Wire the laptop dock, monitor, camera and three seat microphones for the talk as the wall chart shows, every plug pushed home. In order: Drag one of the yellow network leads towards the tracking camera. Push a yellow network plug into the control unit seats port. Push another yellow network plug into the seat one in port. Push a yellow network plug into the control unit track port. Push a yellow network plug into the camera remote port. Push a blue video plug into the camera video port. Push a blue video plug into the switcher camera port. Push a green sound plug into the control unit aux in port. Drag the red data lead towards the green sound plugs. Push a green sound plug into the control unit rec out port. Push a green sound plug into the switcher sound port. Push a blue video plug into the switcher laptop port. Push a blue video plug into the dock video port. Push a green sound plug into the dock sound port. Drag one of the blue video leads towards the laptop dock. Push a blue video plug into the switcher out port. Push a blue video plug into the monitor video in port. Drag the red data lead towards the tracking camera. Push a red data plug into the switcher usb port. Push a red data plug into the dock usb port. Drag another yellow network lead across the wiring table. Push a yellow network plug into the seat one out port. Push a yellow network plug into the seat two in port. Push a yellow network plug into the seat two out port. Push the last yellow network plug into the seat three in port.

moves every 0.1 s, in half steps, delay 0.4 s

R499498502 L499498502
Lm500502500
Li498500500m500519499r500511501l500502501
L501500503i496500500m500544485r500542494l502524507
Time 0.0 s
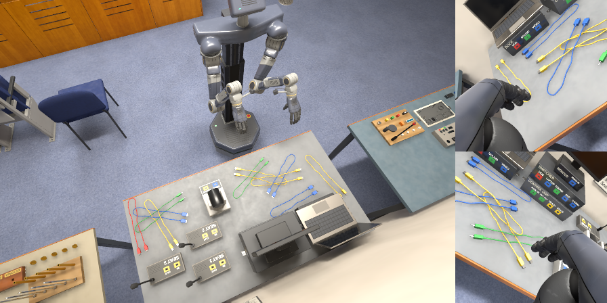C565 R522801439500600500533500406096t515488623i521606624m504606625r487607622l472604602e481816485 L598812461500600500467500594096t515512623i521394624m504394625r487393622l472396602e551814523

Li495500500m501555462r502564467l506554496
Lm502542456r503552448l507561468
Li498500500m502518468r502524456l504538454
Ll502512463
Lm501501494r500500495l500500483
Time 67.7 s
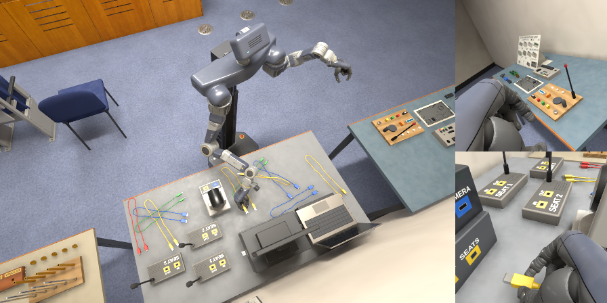C565 R526852321529580447411503455003t515534624i515561625m507544564r490541557l478541552e472819405 L670762491533588467406534497017t515476624i515431625m506456574r490460566l479461559e615785558

R498548485493498505500t502518494i503481493
R500524492t502521492i503479491
R500508497t502518493i503481492
Rt502511496i502489496m500500499l500501499
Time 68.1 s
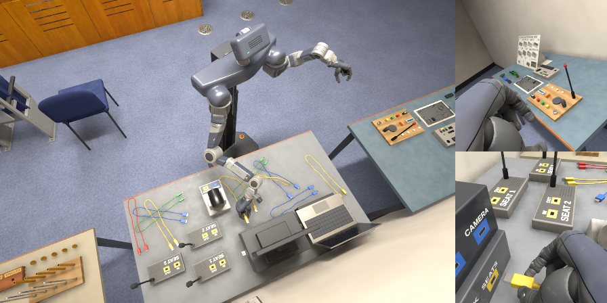C565 R527853307524580445407503463003t516535624i516560625m507545563r490543556l478542551e478813393 L671762491533588467406534497017t515476624i515431625m506456574r490460566l479461559e615785558

Rt501510497i501491497
hold
hold
hold
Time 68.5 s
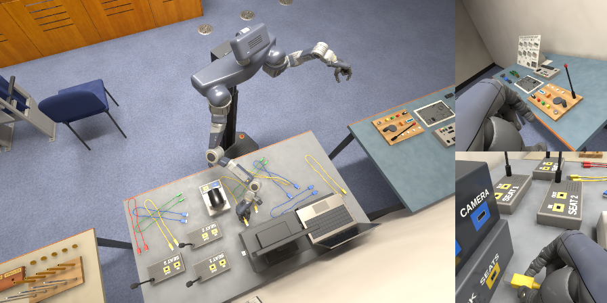C565 R527859304523579443407500463003t516535624i516560625m507545563r490543556l478542551e481813393 L670762491533588467406534497017t515476624i515431625m506456574r490460566l479461559e615785558

R500500494499500501500
R505502488497500503500
R506502487497502503500
R505500488
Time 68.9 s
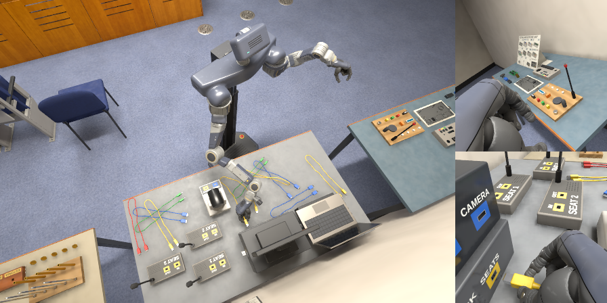C565 R527859305523579443407500462003t516534624i516560625m507545562r490543556l478542550e480813393 L670762491533588467406534497017t515476624i515431625m506456574r490460566l479461559e615785558

R501500490
R501500493
R501498493
R502498491
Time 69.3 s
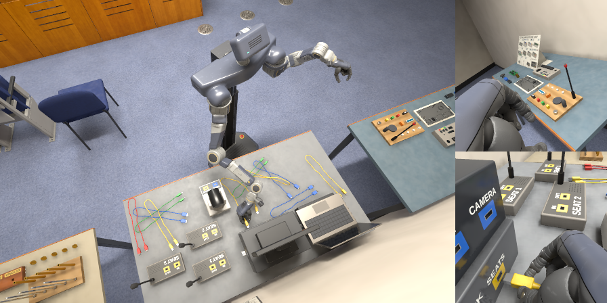C565 R528860302521578442407498463003t516534624i516560625m507545562r490543556l478542550e483812391 L670762491533588467406534497017t515476624i515431625m506456574r490460566l479461559e615785558

hold
hold
Rt503513496i502487496m500500501l500499500
R499500499t503515495i502485495
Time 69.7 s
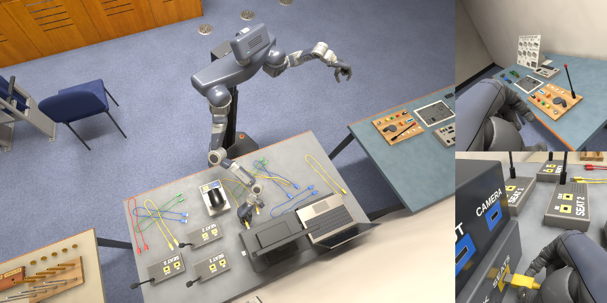C565 R529860300521579442407498463003t515534624i516560625m507545562r490543556l478542550e484811390 L670762491533588467406534497017t515476624i515431625m506456574r490460566l479461559e615785558

Rt503517494i503483494
Rt503518493i503482493
Rt504521492i504480491
R500498497t505529487i506471486
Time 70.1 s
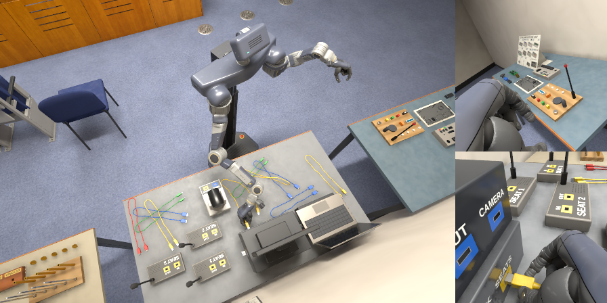C565 R529860300521578442407498463003t515535624i516560625m507545562r490543556l478542550e485811389 L670762491533588467406534497017t515476624i515431625m506456574r490460566l479461559e615785558

R503498494t505530486i506470485
R507498493t505531486
R509498490
R511498488
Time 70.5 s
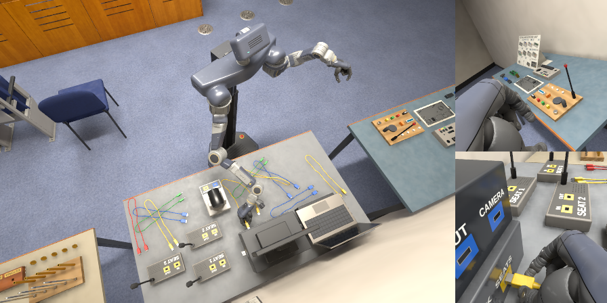C565 R529860300521579442407498463002t516535624i516560625m507545563r490543556l478542550e485810389 L670762491533588467406534497017t515476624i515431625m506456574r490460566l479461559e615785558

R511498488
R511498485
R513500485
R513500485
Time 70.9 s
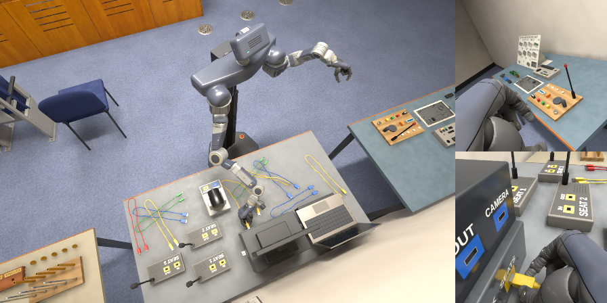C565 R530860299520579442407498464002t515536624i516560625m507545563r490543556l478542550e486810388 L670762491533588467406534497017t515476624i515431625m506456574r490460566l479461559e615785558

R515500486
R515500484t504530486
hold
hold
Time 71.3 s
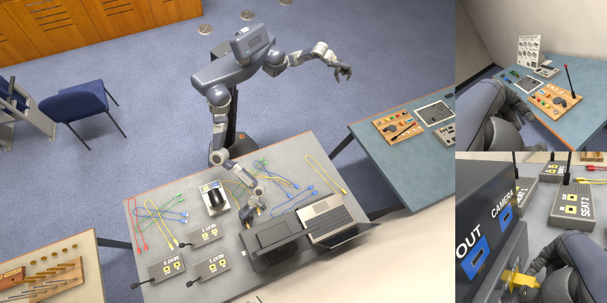C565 R531860297520579442407497464001t514537623i515561625m507545563r490543556l478542550e488808387 L670762491533588467406534497017t515476624i515431625m506456574r490460566l479461559e615785557

hold
hold
R507502493
R501500499
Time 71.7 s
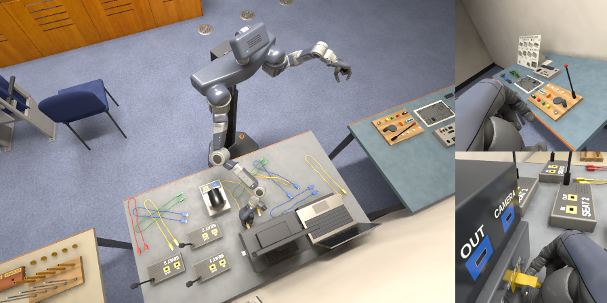C565 R531860297520579442406497465001t512538623i515562625m507545563r490543556l478542550e490808386 L670762492533588467406534497017t515476624i515431625m506456574r490460566l479461559e615785558

R499500501
R496500504
hold
hold
Rt504526488i505471487
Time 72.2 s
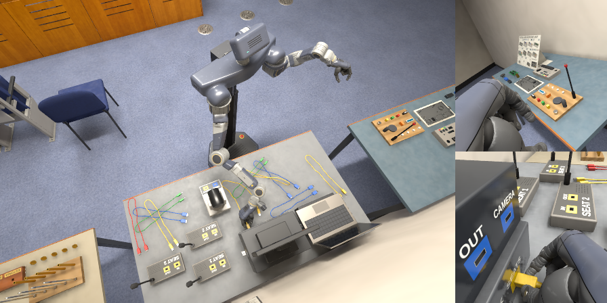C565 R531860297521579442407498464001t513538623i515562625m507545563r490543556l478542550e489809387 L670762491533588467406534497017t515476624i515431625m506456574r490460566l479461559e615785558

Rt504529486i506468485
Rt503520492i504477491
Rt500507498i500492498
Rt500499500i499501500
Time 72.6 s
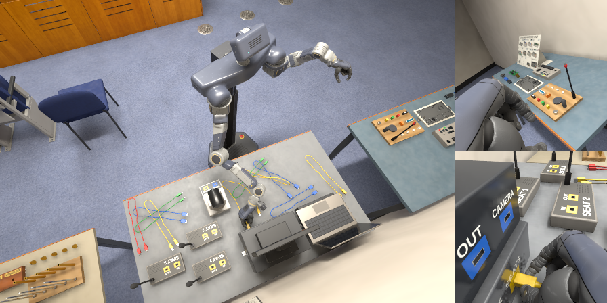C565 R531860297521578442407498463001t513537623i515562625m507545563r490543556l478542550e487809388 L670762491533588467406534497017t515476624i515431625m506456574r490460566l479461559e615785558

Rt499498500i498502500
Rt499497500i499503500
R497496503t499496500i499503500
R495490509t500491500i499506499m500499505r500498504l501499503e490498499
R491484519t501492500i500503499m499499506
R487476526i500501500m499500506r500498507l501498506
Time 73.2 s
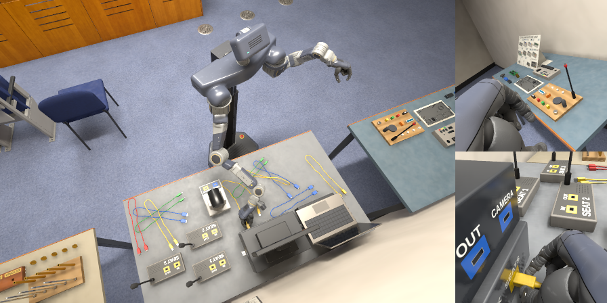C565 R531860298521578442407498463004t514535624i516564626m507545563r490543556l478542550e487809388 L670762491533588467406534497017t515476624i515431625m506456574r490460566l479461559e615785558

R485464535m500500503r500500504l500499503
R485448540500498503500m500500502r500500502
R488420540502490510500t501499501m500500502r500500502l500500502e467502510
R488396537505480515500m500500502e460492499
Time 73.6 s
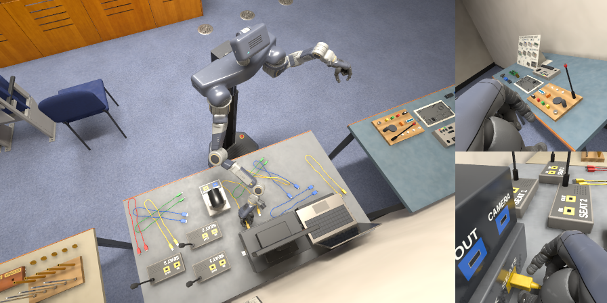C565 R530858299521578442407498463014t514528624i515569625m507544567r490542558l478541553e485810388 L670762491533588467406534497017t515476624i515431625m506456574r490460566l479461559e615785558

R485384532505470518500m500500502r500500502e454484494
R480380528504464520500m500500502r500500502l501500502e451478488
R472378526503462521500m500500502e448470486
R469382526503462521500m500500502e445464486
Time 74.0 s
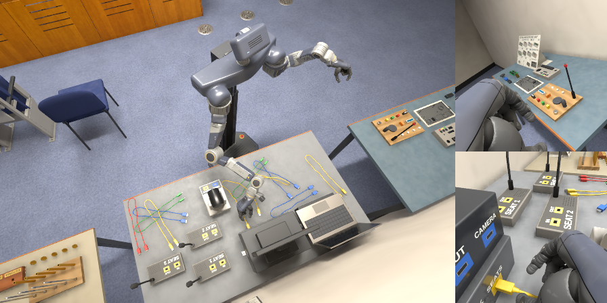C565 R528846308521579443408495460016t514525624i515569626m506544570r490541562l478539556e478812392 L670762491533588467406534497017t515476624i515431625m506456574r490460566l479461559e615785558

R463384526501462520500r500499501e444460487
R458386529500462518500e441458490
R454388531498462517500e436456496
R449390532495462517500e436454502
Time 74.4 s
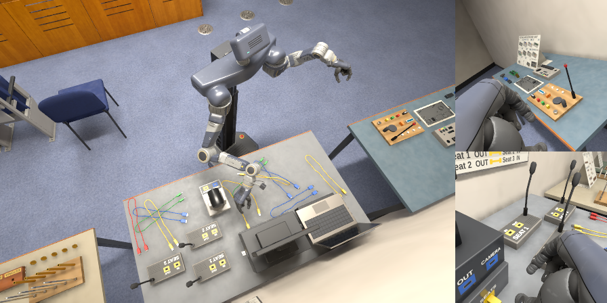C565 R524821314522584451423484439016t515525625i515569626m506544573r490541565l479539559e468808391 L670762491533588467406534497017t515476624i515431625m506456574r490460566l479461559e615785558

R445392534494462516500e435454512
R443396537495462514500e436454518
R441402539496462510500e439458526
R443412540496464507500e446466530
